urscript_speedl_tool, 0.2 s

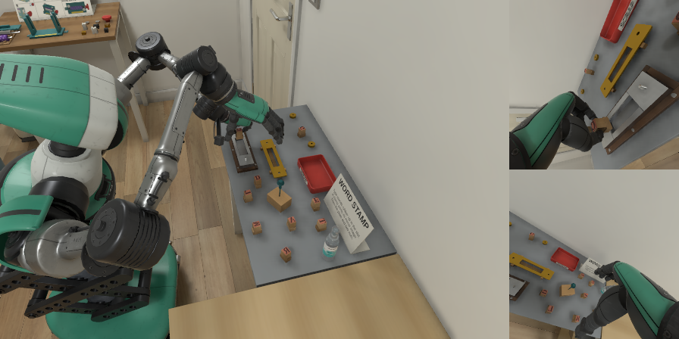R -11 489 586, 0 100 0, 100 0 10, 96, tips 15 -12 123, 21 106 124, 4 106 125, -13 107 122, -28 104 102. L -61 701 865, -11 87 48, -97 1 -23, 7, tips 15 -30 124, 16 -60 126, 7 -45 63, -10 -43 56, -22 -42 50. Camera 765, -1 72 69, 100 1 0

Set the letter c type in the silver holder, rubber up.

speedl(in_tool([0.000, 0.000, 0.000, 0.00, 0.00, 0.00]), a=5) # right
rq_move(0) # right
set_thumb([0.000, 0.000, 0.000]) # right
set_index([0.000, 0.000, 0.000]) # right
set_middle([0.000, 0.000, 0.000]) # right
set_ring([0.000, 0.000, 0.000]) # right
set_little([0.000, 0.000, 0.000]) # right
speedl(in_tool([0.000, 0.008, 0.022, 0.01, 0.04, -0.04]), a=5) # left
rq_move(255) # left
set_thumb([0.000, 0.000, 0.000]) # left
set_index([0.000, 0.000, 0.000]) # left
set_middle([0.000, 0.000, 0.000]) # left
set_ring([0.000, 0.000, 0.000]) # left
set_little([0.000, 0.000, 0.000]) # left
